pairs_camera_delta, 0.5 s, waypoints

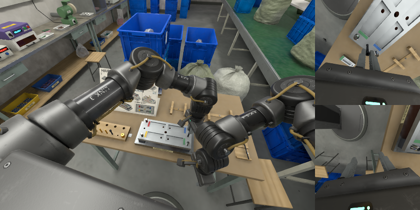R 168 301 550, 0 65 76, -13 -75 65, 64. L 175 135 675, 0 66 75, -29 -72 63, 12. Base. Camera 751, 0 -66 -75

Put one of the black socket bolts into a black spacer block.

R: position x=+0 y=+0 z=+0 | L: position x=+0 y=+8 z=+10 grip=-12
